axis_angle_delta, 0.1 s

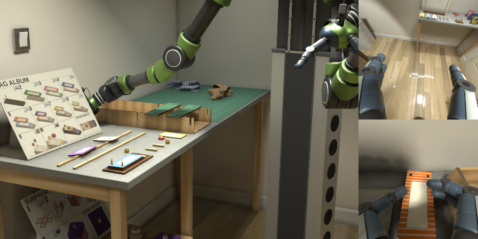R 332 -877 38, 17 -80 -57, -94 -30 15, 39, tips 0 -29 129, 12 23 128, -12 32 131. L 490 417 395, 76 31 -57, 38 -92 1, 126, tips 0 75 145, 12 -74 147, -12 -74 147. Base. Camera 1527 956 547, -69 -68 -24, -70 71 0

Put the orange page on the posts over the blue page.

right position: 0.1 -0.4 0.9; rotation: -0.08 -0.09 0.99 0.1; gripper: 2.5; thumb: 0.0 0.8 -0.3; index: 0.0 -0.1 0.0; middle: 0.0 -1.1 -0.3
left position: 0.0 0.0 0.0; rotation: -0.99 -0.14 -0.01 0.1
base: 0.0 0.0 0.0
